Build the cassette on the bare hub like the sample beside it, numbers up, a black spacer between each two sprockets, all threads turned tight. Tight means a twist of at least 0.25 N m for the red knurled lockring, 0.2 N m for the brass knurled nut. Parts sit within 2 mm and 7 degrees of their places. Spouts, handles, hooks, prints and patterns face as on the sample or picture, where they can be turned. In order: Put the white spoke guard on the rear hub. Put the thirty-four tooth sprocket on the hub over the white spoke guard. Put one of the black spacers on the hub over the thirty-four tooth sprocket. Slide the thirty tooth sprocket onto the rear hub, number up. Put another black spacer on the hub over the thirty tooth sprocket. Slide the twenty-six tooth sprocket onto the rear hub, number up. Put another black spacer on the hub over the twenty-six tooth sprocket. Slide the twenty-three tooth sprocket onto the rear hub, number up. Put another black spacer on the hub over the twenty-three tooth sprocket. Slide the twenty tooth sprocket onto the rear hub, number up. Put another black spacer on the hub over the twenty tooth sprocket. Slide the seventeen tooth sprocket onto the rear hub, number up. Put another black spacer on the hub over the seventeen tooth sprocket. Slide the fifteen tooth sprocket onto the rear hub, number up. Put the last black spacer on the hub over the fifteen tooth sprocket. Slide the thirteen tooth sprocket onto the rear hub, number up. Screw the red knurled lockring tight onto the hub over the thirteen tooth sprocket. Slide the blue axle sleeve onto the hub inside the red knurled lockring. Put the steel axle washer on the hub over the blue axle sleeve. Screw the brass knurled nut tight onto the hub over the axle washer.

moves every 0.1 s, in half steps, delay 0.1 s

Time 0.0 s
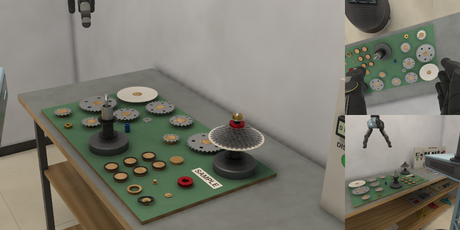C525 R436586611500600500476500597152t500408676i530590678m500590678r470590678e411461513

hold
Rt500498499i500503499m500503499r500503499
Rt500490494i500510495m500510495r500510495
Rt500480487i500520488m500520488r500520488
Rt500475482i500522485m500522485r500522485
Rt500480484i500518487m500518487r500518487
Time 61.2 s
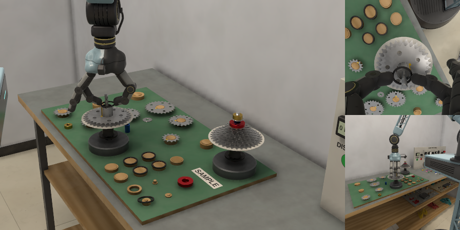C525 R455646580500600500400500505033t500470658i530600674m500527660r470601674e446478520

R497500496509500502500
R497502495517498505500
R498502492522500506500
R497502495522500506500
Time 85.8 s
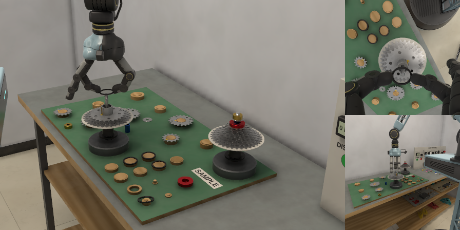C525 R454637580500600499400500504033t500470658i530600674m500526660r470601673e444474512

R500544500
R498534498
R500522498
R502510498
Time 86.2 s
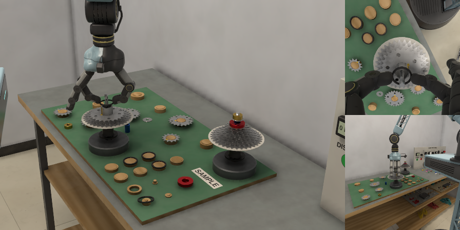C525 R454645580500600499400500504033t500470658i530600674m500526660r470601673e447478518

hold
hold
hold
R498502498508500500500
R497502496517500503500
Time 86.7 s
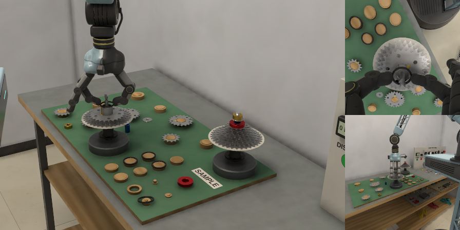C525 R454646580500600500400500504033t500470658i530600674m500526660r470601673e447479519

R499502494521500504500
R501502494519500504500
R500504498515500501500
R500504500508500500500
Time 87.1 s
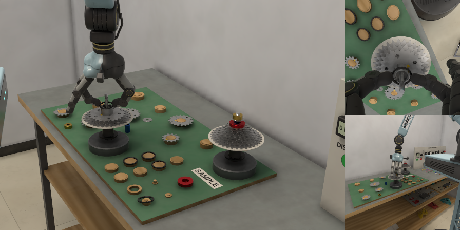C525 R454647579498599513400497504033t500470658i530600674m500526660r470601673e450478514

hold
R500502500
R500500502
R501500504496498501500
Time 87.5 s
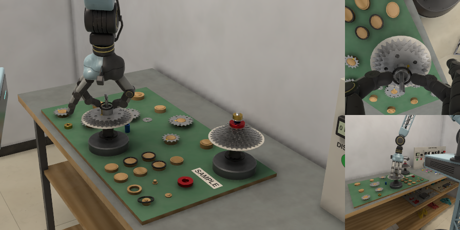C525 R454647579498599516400497504033t500470658i530600674m500526660r470601673e450478513

R501502504490500500500
R501502504486500501500
R498502502484500501500
R500502500484500501500
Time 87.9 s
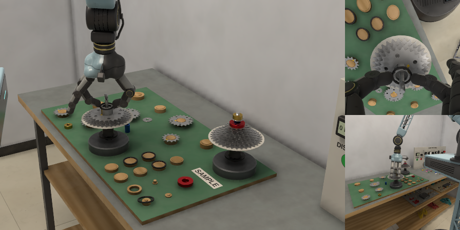C525 R454647580497600507400497504033t500469658i530600674m500526660r470601673e451480516

R500504500488500500500
R500502500492500500500
R500502500
hold
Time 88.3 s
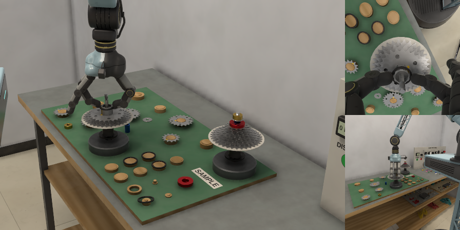C525 R454648580497600501400497504033t500469658i530600674m500526660r470601673e451481518

hold
hold
R500508498
R500518498
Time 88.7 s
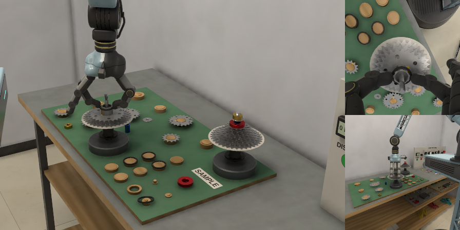C525 R454648580497600501400497504033t500469658i530600674m500526660r470601673e451481519

R500524500
R500520500
R500512500
hold
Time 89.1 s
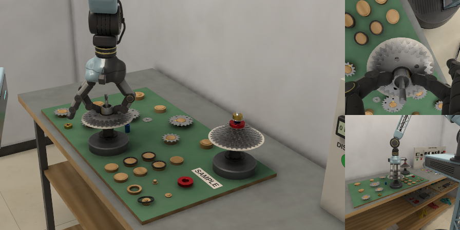C525 R454652580497600500400497504033t500469658i530600674m500526660r470601673e452484521

hold
Rm500496498
Rt500501500m500499500
Rt500499500m500501500
hold
Rt500498500m500501500
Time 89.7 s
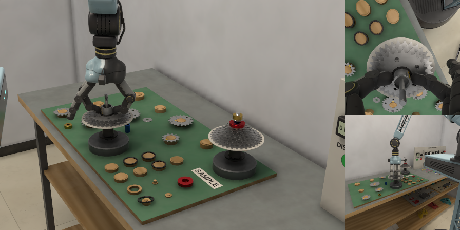C525 R454653580497600501400497504034t500469658i530600674m500526660r470601673e452484522

Rt500498500m500502500
Rt500496500m500504500
Rt500494501i500508495m500506500r500508496
Rt500494501i500516490r500514492
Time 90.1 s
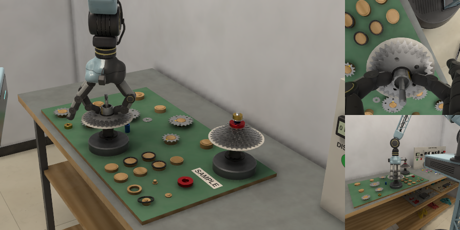C525 R454653580497600501400497504038t500468657i530600674m500529660r470601673e452484522

Rt500495501i500516489r500515490
Rt500496501i500515489m500501500r500514490
R500492500i500510492r500511492
R500484500r500507494
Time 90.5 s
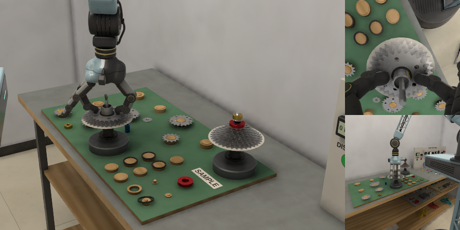C525 R454653580497600501400497504047t500463658i530617663m500533660r470617663e452484522

R500472500t500501500i500503497r500503497
R500466502500502500500t500503500i500502498r500501499
R503470516500506500500r500503497
R506484531500514500500r500503497
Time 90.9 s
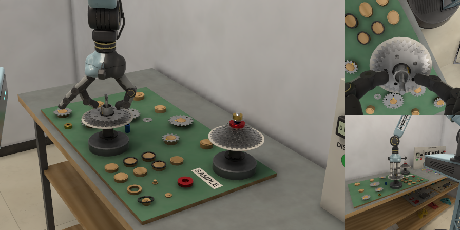C525 R454647580497600501400497505047t500463658i530624657m500533660r470621661e450480518

R509498557500524500500r500505496
R514508579500534500500
R518518600500544498500r500505496
R519526616500550498500
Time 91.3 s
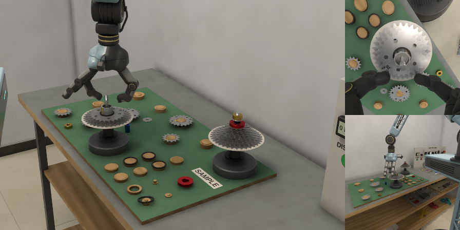C525 R456646591497600501402497521046t500464658i530624657m500533660r470622659e450483523

R519536623500554498500
R520544620500552498500
R520548608500548498500
R517546595500542498500
